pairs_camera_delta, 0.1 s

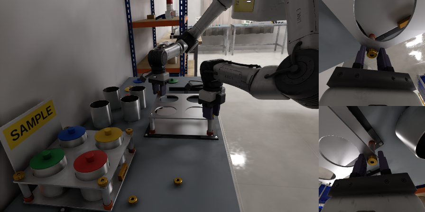R 1 -72 1037, 5 90 43, -80 -22 56, 32. L 200 30 789, 6 90 43, 76 -32 57, 32. Base. Camera 471, -5 -90 -42

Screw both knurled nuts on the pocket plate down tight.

R: position x=-1 y=-1 z=+0 rotation rx=-1.8 ry=-28.2 rz=-13.4 | L: position x=-1 y=+0 z=+1 rotation rx=-1.7 ry=-28.1 rz=-13.1
